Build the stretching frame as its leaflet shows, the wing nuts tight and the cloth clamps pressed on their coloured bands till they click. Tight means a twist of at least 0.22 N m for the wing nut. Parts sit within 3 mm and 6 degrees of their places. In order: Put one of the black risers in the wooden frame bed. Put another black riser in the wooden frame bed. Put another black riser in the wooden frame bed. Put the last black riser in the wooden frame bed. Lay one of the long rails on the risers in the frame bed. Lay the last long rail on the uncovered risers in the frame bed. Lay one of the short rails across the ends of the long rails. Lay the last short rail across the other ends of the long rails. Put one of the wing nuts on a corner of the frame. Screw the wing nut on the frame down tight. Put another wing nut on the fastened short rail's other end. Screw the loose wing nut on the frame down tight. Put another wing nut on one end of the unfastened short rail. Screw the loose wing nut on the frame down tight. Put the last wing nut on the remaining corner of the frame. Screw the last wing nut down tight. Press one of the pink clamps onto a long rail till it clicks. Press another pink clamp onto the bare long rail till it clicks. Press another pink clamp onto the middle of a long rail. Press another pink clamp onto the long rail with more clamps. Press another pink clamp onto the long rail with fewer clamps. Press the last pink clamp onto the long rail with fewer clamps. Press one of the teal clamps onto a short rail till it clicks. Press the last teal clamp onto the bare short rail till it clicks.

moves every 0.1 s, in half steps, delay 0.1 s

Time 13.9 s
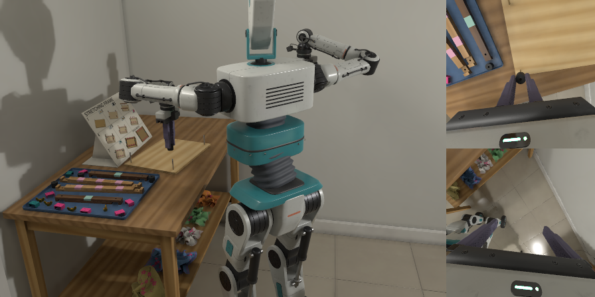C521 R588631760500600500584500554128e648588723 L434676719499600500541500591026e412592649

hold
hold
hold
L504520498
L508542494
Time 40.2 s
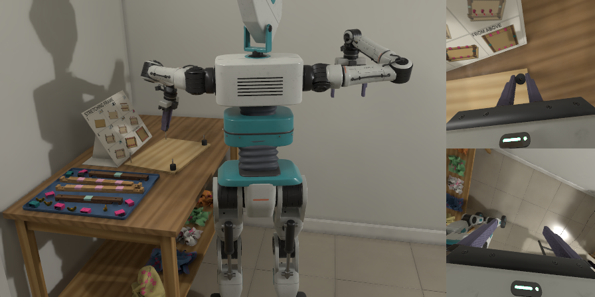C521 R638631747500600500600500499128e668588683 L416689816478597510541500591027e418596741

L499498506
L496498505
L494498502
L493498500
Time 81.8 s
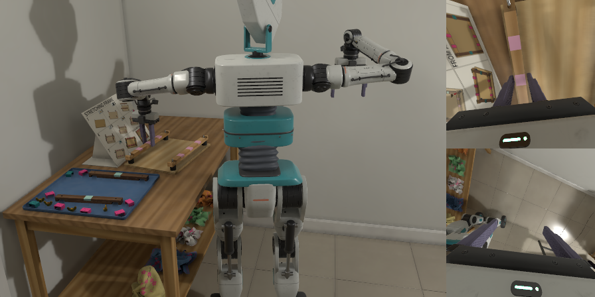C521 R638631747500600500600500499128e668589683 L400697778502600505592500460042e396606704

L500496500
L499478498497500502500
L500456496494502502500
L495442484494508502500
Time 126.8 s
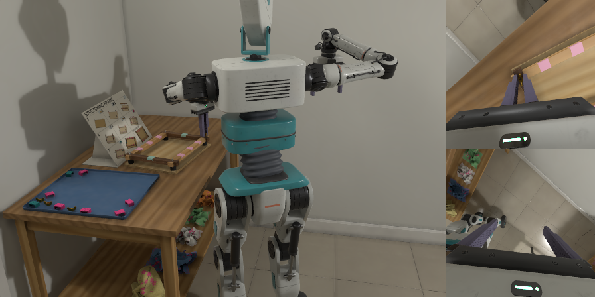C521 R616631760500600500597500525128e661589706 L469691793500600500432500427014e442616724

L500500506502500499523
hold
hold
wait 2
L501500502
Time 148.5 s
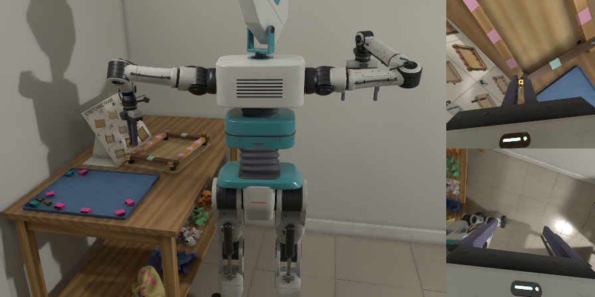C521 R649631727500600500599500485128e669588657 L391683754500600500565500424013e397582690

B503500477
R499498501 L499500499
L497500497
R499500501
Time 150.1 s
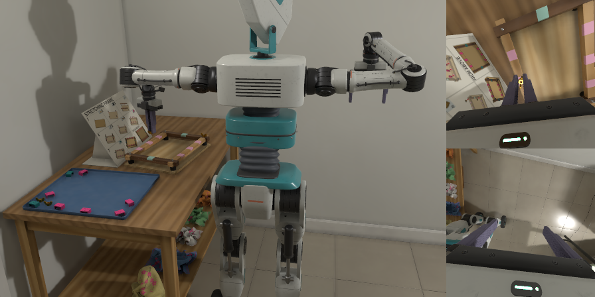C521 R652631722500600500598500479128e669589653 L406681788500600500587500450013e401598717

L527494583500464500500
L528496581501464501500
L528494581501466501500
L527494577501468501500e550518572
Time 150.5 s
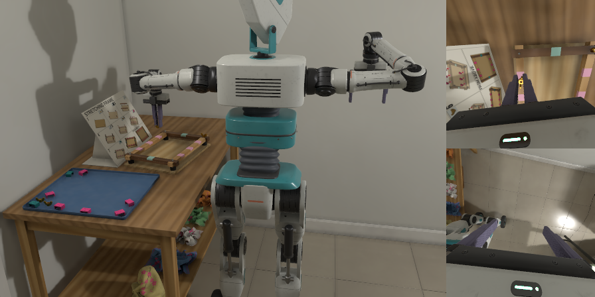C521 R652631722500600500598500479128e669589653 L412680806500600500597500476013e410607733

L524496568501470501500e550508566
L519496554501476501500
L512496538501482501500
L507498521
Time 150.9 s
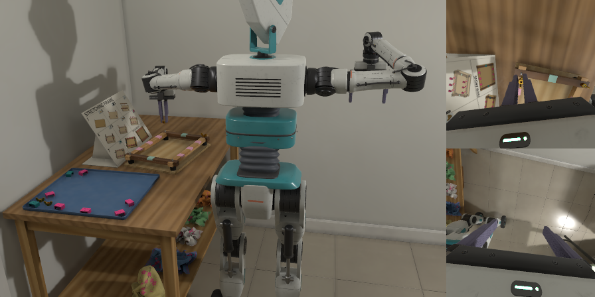C521 R652631722500600500598500479128e669589653 L417679819500600500600500496013e420608745

L501500507
hold
L499500499501500499500
hold
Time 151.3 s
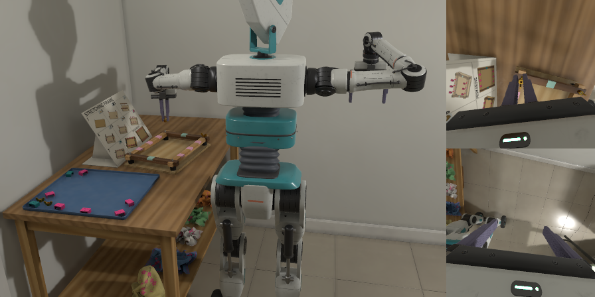C521 R652631722500600500598500479128e669589653 L417679821499600500600501498013e420608746

L500500500
hold
hold
L497518491
L496536484
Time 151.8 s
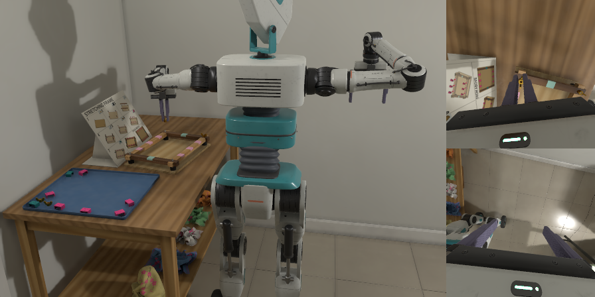C521 R652631722500600500598500479128e669589653 L417679821500600501600500498013e420609745

L495546486
L499544493
L500536497
L501526499500502500500
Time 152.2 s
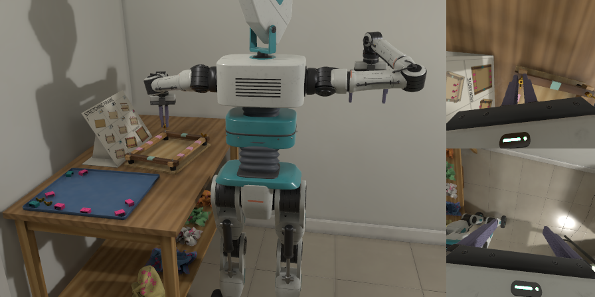C521 R652631722500600500598500479128e669589653 L416689818500600500600500498013e419612744

L501514501500516500500
L503504500500530500500
L503502500500538500500
L503502500500540500500
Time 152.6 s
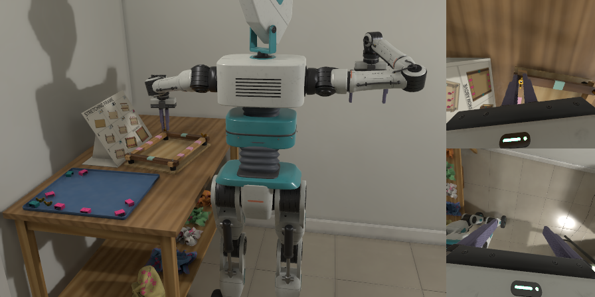C521 R652631722500600500598500479128e669589653 L416691818500600501599500484013e420613744

L503502500500538500500
L503502500500538500500
L501502499500540500500
L501502499500540500500
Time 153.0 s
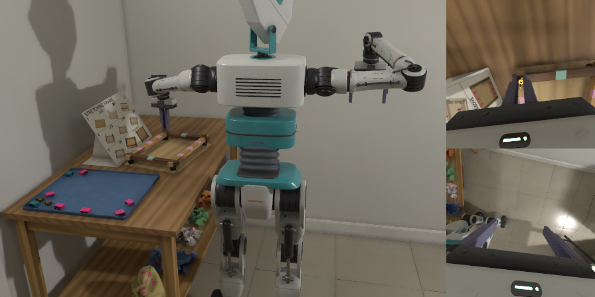C521 R652631722500600500598500479128e669589653 L417691818500600500590500456013e420613744

L500502500500538500500
L500502500501538501500
L500502500501538501500
L500502500500540500500e499492501
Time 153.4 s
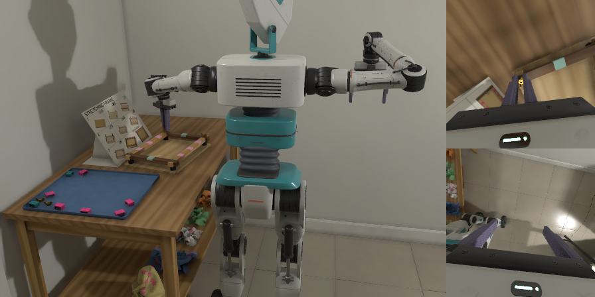C521 R652631722500600500598500479128e669589653 L418691818500600501573500432013e419613743

L500502500500540500500
L500502500501538501500
L500502500501538501500
L500502500500538500500
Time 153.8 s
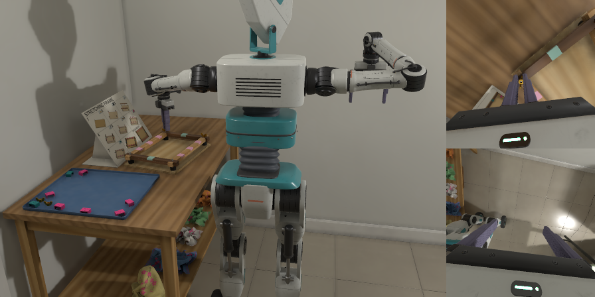C521 R652631722500600500598500479128e669588653 L418691817500600500551500414013e419612743

L499502499501538501500
L499502499501540501500
L497502500500540500500
L499502501500538500500
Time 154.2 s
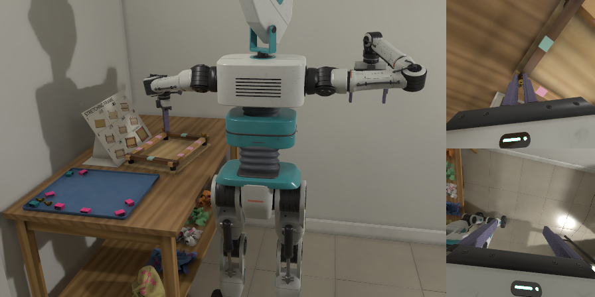C521 R652631722500600500598500479128e669588653 L418691817500600500523500403013e418612742

L499502501501538501500
L497502500501536501500
L499502501501522501500
L497502503501508501500
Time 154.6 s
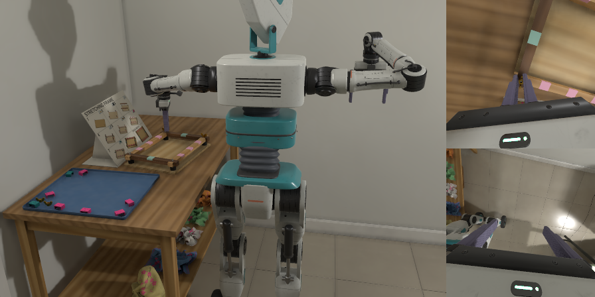C521 R652631722500600500598500479128e669588653 L418691816500600500497500400013e418612742

hold
hold
L497502503500500500524
hold
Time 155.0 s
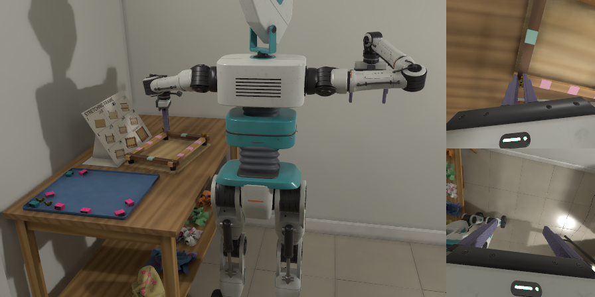C521 R652631722500600500598500479128e669588653 L418691816500600500495500400013e418612742

hold
hold
hold
hold
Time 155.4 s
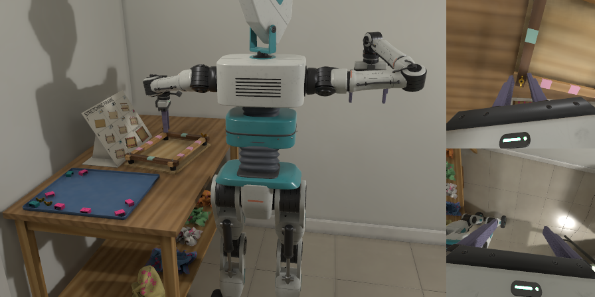C521 R652631722500600500598500479128e669588653 L418692816500600500495500400037e418612742

L503498500501498501500
L514498495500490500500
L523500486500484500500
L526500478500482500500
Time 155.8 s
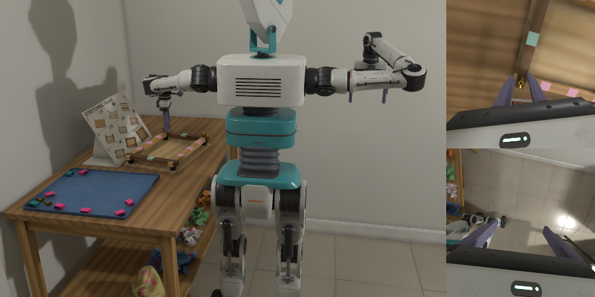C521 R652631722500600500598500479128e669588653 L421691815500600500502501400037e417612741

L520500469500480500500
L509500463500480500500
L498500463499480499500
L484500471499480499500
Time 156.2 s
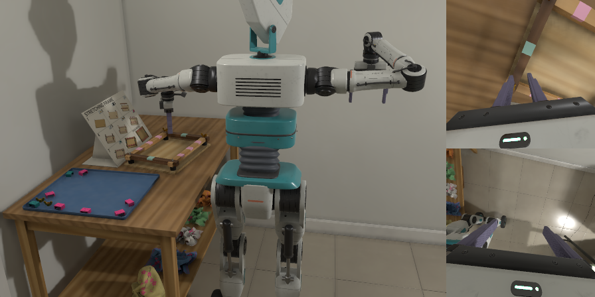C521 R652631722500600500598500479128e669588653 L423691808499600501517501401037e412610735

L469500482499480499500
L462500489500480500500
L459500492500480500500
L465500506500480500500
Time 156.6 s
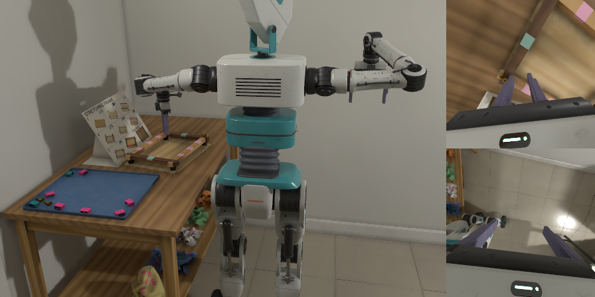C521 R652631722500600500598500479128e669588653 L416691805500600501531501405037e409609731

L475500524500480500500
L487500535499480501500
L495500541500480503500
L515500538501480501500e526502536
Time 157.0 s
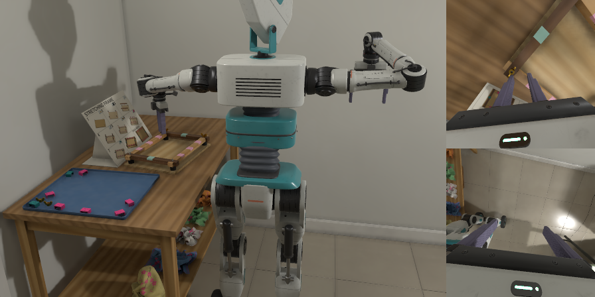C521 R652631722500600500598500479128e669588653 L413691811500600500545500411037e414611737

L532500530501480501500
L540498528500480500500
L545500524501482499500
L539502506500482500500
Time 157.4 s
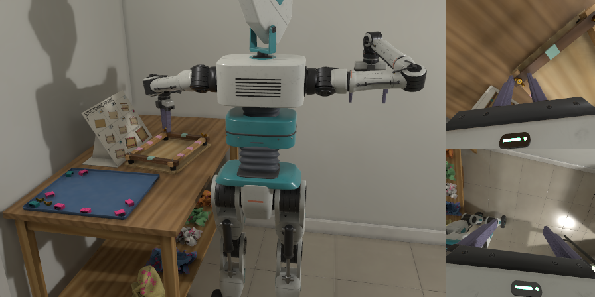C521 R652631722500600500598500479128e669589653 L421691817500600500558500419037e419612743

L536500488500480500500
L529500475500480500500
L519500468500480500500
L502500468500482500500
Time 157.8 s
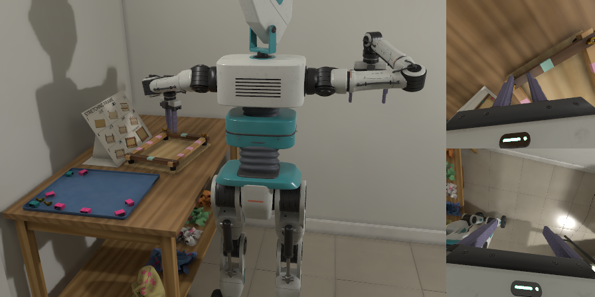C521 R652631722500600500598500479128e669589653 L427691813499600500570501428037e416612740

L484500469501482499500
L475500471499480499500
L471500473497478500500
L469500488500480500500
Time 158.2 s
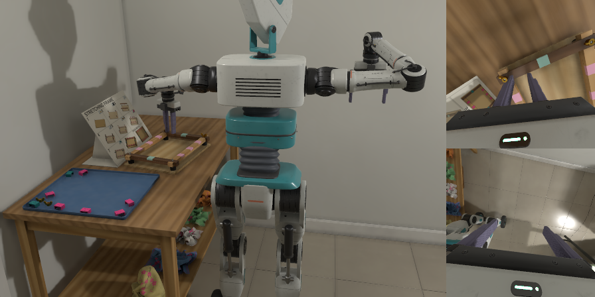C521 R652631722500600500598500479128e669589653 L423691807499600501580501439037e411610734

L466500505500480500500
L466500519499480499500
L474500531500480500500
L491500539501480501500
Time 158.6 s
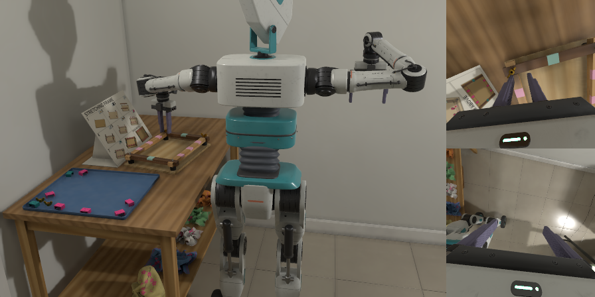C521 R652631722500600500598500479128e669589653 L416691810500600500588500452037e413611736

L510500543501480501500
L519500546501480501500
L523498544501482501500
L529500527500482500500
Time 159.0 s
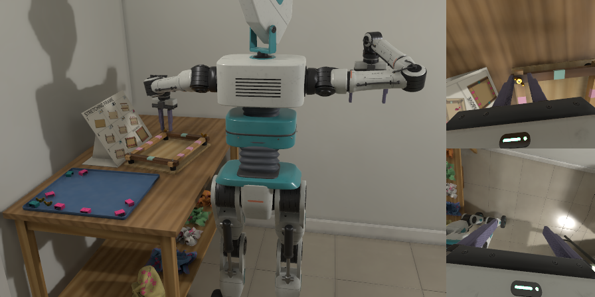C521 R652631722500600500598500479128e669589653 L419691819500600500594500466037e421613745

L537500512501480499500
L538500497501480501500
L537500487500482500500
L522500474500482500500
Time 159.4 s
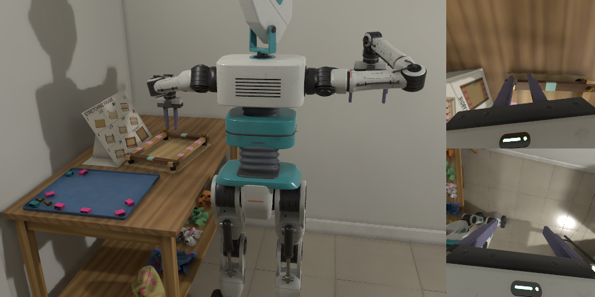C521 R652631722500600500598500479128e669589653 L427691820499600500598501480037e421614745

L503500466501480499500
L495500460500480497500e467486468
L492500460499480499500
L481500474499480499500
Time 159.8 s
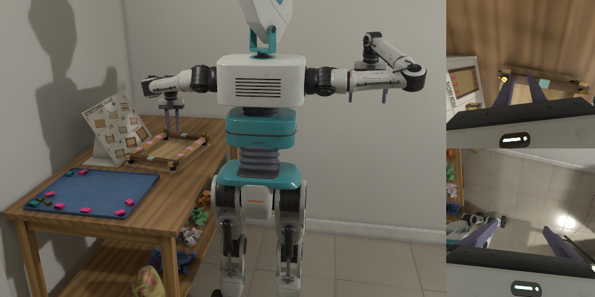C521 R652631722500600500598500479128e669589653 L427691812499600501600501495037e415611738

L468502487499480499500
L460502499500480500500
L460502511499480501500
L467500526499480501500
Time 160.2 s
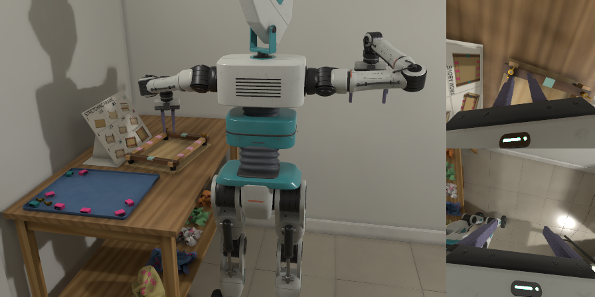C521 R652631722500600500598500479128e669589653 L420691811500600500600500510037e414611737

L484498541500480500500
L491500548501480501500
L495500547501480501500
L509500538501482501500
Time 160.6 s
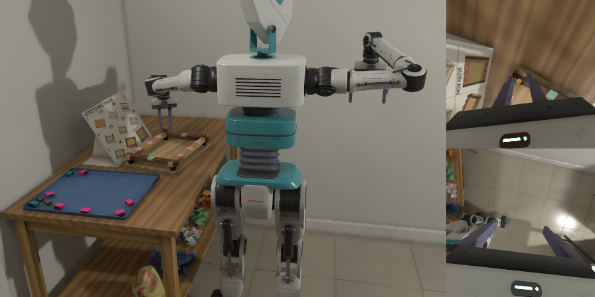C521 R652631722500600500598500479128e669589653 L417691820500600500597500525037e422613746

L523498530501482501500
L534500520501480501500
L538500511501480499500
L535500494501482499500
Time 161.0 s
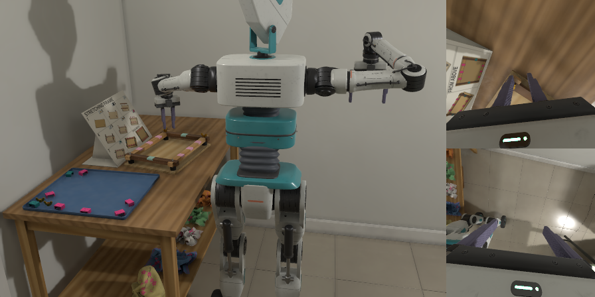C521 R652631722500600500598500479128e669589653 L423691825500600500592500539037e427614750

L526500475500482500500
L519500465500480500500
L516500465500480497500
L499500467501480499500
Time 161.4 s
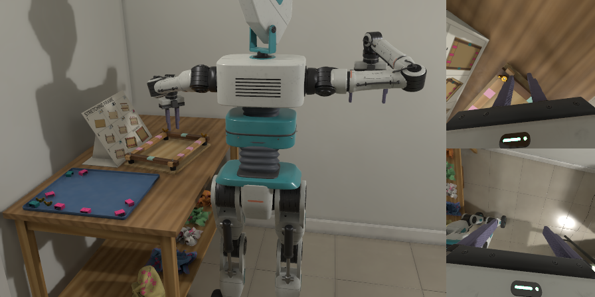C521 R652631722500600500598500479128e669589653 L427691819499600501585500552037e420614744

L482500473499480499500
L468500478499480499500
L461502488499480499500
L459500503499480501500
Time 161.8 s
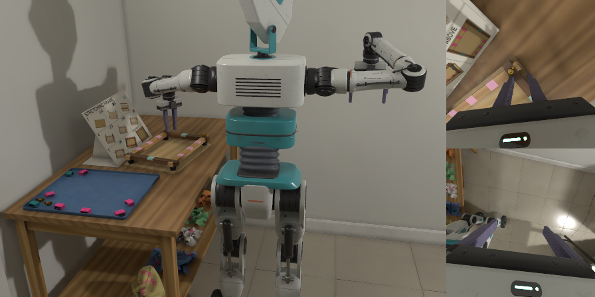C521 R652631722500600500598500479128e669589653 L422691815500600501577499564037e416613740

L463500519499482501500
L474500516500488500500
L486500503501490501500
L494500497501458501500e494494497
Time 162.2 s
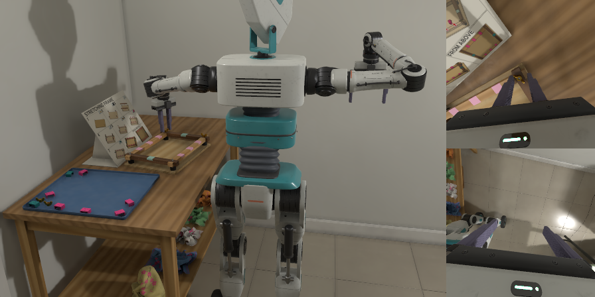C521 R652631722500600500598500479128e669589653 L417691817500600501569500572037e418613742

L499500499500422500500
L500500500500404500500
L501500499500408500500
L500500500500442500500
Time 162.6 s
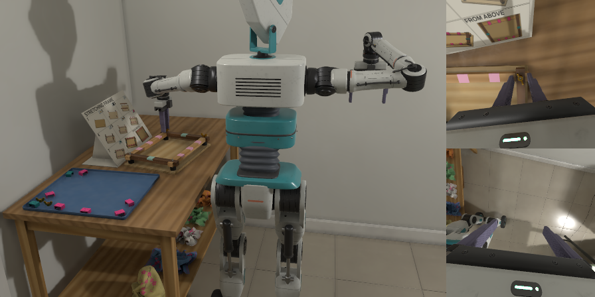C521 R652631722500600500598500479128e669588653 L416691816499600500512500599037e418613742

L500500500
hold
hold
hold
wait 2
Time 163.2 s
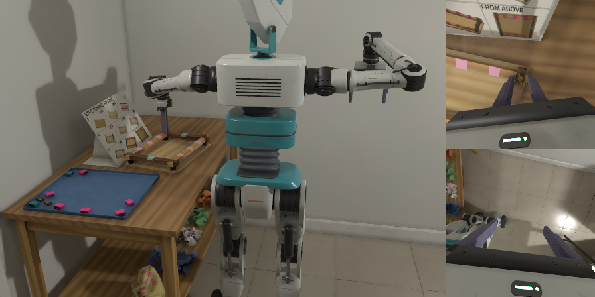C521 R652631722500600500598500479128e669588653 L416691816500600500504500600037e418614742

L499500499
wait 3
L500500500500502500497
L500500500500506500500
L500500500500508500500
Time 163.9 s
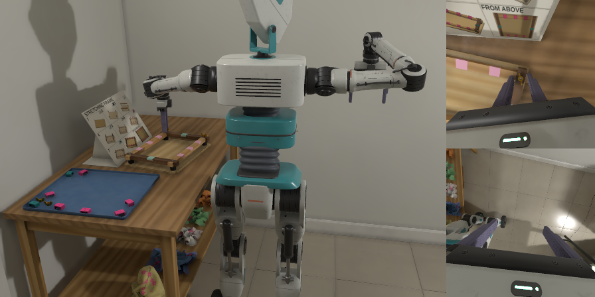C521 R652631722500600500598500479128e669588653 L416691816500600500505500600037e418614742

L500500500500508500500
L499500499500510500500
L499500499500514500497
L500500500500524500500
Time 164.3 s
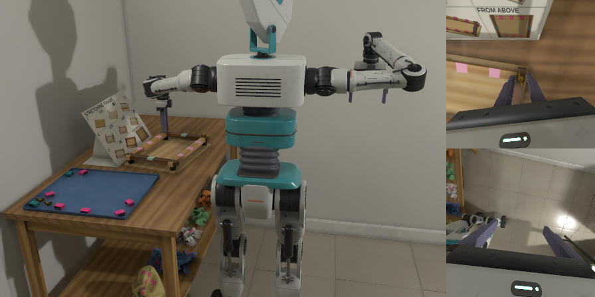C521 R652631722500600500598500479128e669588653 L416691816500600500512500599031e418613741

L500500500500536500497
L500500500500556500500
L500500500500572500497
L500500500500586500500e497492500
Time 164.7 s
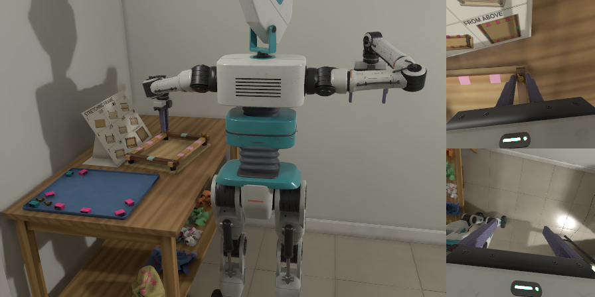C521 R652631722500600500598500479128e669588653 L416691816500600501545500589025e418613741

L500500500500596500497
L500500500499600501500
L499500499499600501497
L499500499499602501500
